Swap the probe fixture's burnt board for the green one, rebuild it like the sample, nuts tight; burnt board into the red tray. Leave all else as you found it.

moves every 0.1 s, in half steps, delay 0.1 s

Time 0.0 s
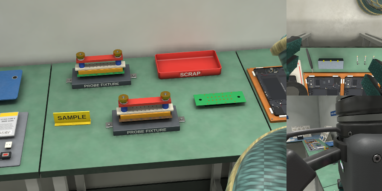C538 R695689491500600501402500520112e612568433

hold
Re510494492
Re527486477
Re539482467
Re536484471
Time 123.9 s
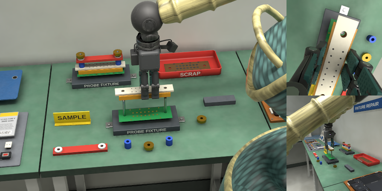C538 R499709528500600500509500400037e615620532

R500510498
R500510500
R500510500
R500508498
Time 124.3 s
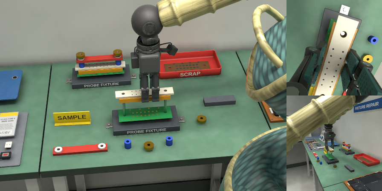C538 R499712528500600500509500400037e614620533

R500506498
hold
R500502500
R500504500
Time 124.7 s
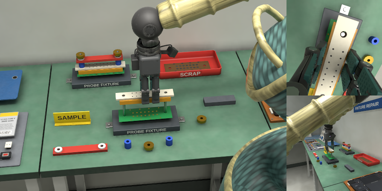C538 R500713528500600500508500400037e614621533

R500504498
R500502498
hold
hold
R498514500
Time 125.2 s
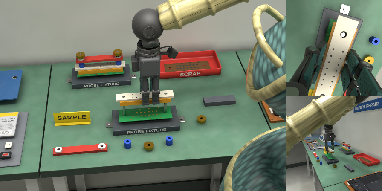C538 R500714528500600500509500400037e614621533

R498530500e492516511
R500546500e489522512
R502552500e489522512
R500542498e490516508
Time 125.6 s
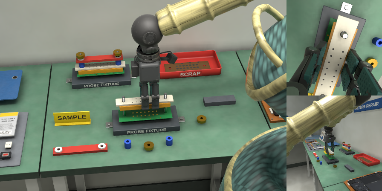C538 R499722528500600500509500400037e612625535

R500526498e493510505
R500512498e495506503
R500504500500500500511
hold
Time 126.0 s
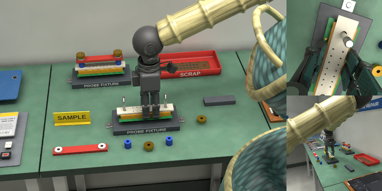C538 R499727528500600500509500400037e611626536

hold
hold
hold
hold
R498488500
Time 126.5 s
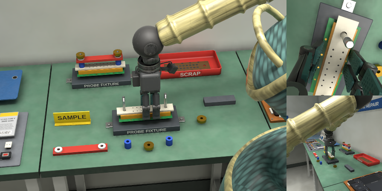C538 R500727528500600500509500400048e611626536

R498474500
R498454498
R500438498e515480489
R500428500e517480487
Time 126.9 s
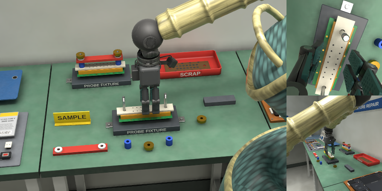C538 R499718528500600500509500400048e613622534

R500430498500500500497e515478485
R505444487e515478485
R514460472500500500494e517480487
R526484454e522484490
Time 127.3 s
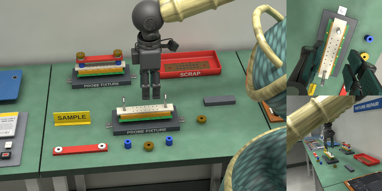C538 R501706525500600500509500400041e617618531

R535502436500500500497e524488491
R539518428e522492492
R536526432500500498496e517496495
R529550447498500498500
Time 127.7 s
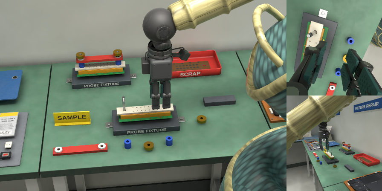C538 R508708513500600501508501400035e621616530

R520572463498500500497
R513578476e485522515
R510568482e482524517
R506550489
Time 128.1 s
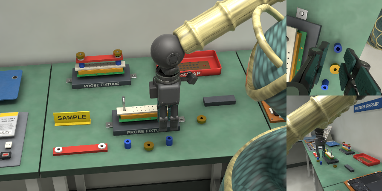C538 R512724505500600501509501400031e619619532

R504530493
R501512496
hold
hold
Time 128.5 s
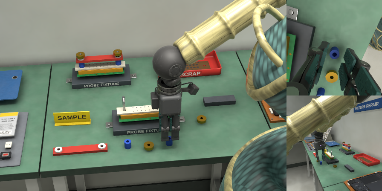C538 R513728504500600500509500400031e618620533

R500506500
R502516500
R502526498
R500530498
R498526500e492516509
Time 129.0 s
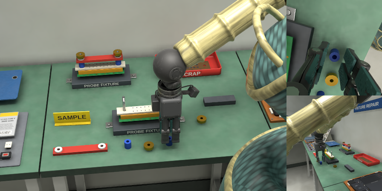C538 R513731504500600500508500400031e617621533

R498518500
hold
R500502498
R500500498500500500480
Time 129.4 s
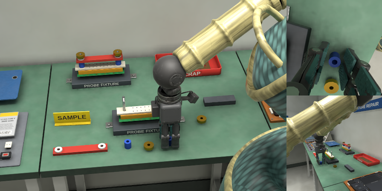C538 R513736504500600500508500400031e615624535

hold
hold
hold
hold
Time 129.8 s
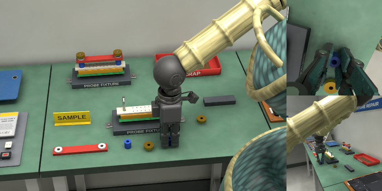C538 R513736504500600500508500400015e615624535

R500502500500500500495
R500502500500500500504
hold
hold
R500490500
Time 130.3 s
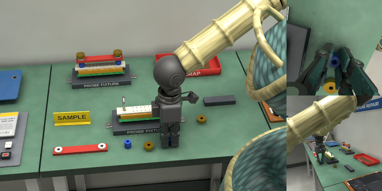C538 R513736504500600500508500400015e615624535

R500478500
R497454505
R495434515e525480487
R494418529e533484488
